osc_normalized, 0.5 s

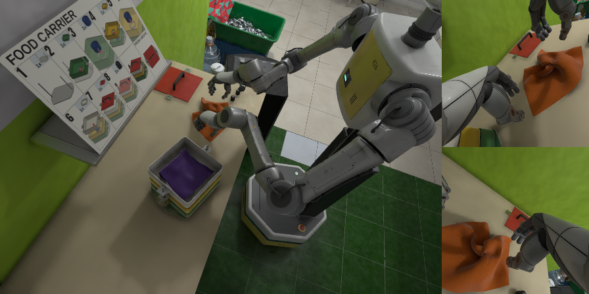R 572 -189 918, 7 -2 -100, 95 -30 7, 40, tips 14 23 134, 25 79 135, 6 79 135, -11 80 132. L 598 17 899, 2 -1 -100, -80 60 -2, 42, tips 14 -22 134, 25 -80 135, 7 -80 135, -11 -80 132. Base. Camera 612 706 1817, -7 -55 -83, -99 -8 14

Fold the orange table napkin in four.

[-0.256, 0.021, -0.054, 0.028, 0.077, 0.072, 0.20, 0.000, 0.000, 0.000, 0.000, 0.000, 0.000, 0.000, 0.000, 0.000, 0.000, 0.000, 0.000, 0.000, 0.000, 0.000, 0.000, 0.000, 0.000, 0.20, 0.000, 0.000, 0.000, 0.000, 0.000, 0.000, 0.000, 0.000, 0.000, 0.000, 0.000, 0.000, 0.000, 0.000, 0.000]
